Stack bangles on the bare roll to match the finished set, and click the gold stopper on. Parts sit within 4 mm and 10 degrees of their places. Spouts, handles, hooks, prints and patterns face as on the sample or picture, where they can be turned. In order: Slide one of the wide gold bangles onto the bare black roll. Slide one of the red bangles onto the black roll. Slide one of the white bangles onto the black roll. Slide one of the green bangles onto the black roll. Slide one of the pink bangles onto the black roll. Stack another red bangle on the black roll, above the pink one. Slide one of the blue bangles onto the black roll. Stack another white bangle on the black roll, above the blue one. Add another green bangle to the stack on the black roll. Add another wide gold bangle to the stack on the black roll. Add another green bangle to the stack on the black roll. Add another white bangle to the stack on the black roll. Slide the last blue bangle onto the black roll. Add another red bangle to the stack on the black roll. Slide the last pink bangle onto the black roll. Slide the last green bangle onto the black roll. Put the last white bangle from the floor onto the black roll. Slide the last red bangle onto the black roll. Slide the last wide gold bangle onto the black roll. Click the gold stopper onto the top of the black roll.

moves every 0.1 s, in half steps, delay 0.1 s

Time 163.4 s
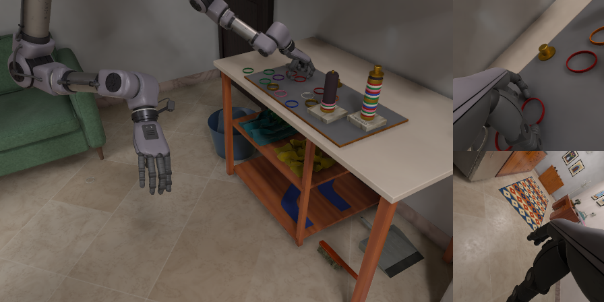C537 R448651430481597485550497413096t515488623i526605624m505606625r484606622l460602603e365598481 L568672607500600500404500472031t515486615i524422616m505456566r488459559l473462554e471591620

Lr500502507l500501505
Lm500500506r500501505l500500505
Lr500499502
Ll500500501
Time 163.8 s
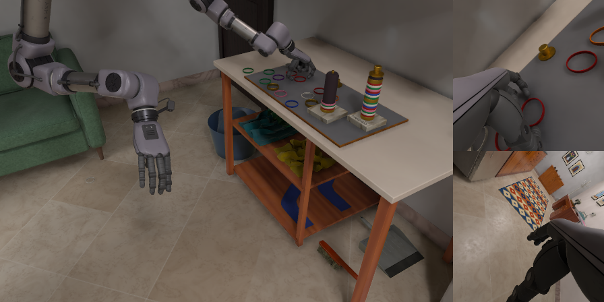C537 R448651430481597485550497413096t515488623i526605624m505606625r484606622l460602603e365598481 L568672607500600500404500472037t515489615i524418616m505457574r489461565l473462559e471591620

Lt500498496i500503497
L500500502t500497500i500504500
Lt500500499i500500499
L500500502t500498500i500501500
Lt501492498i500507498m500500498r500500498l500500498
